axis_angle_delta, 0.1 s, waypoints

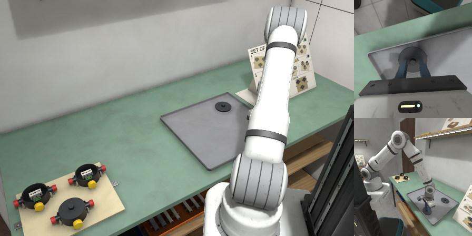R -41 -524 28, 0 -1 -100, 87 50 0, 30. Base. Camera 189 457 824, 9 -79 -60, -99 -12 0

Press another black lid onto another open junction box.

position: 0.0 0.0 0.0
base: 0.0 0.0 0.0
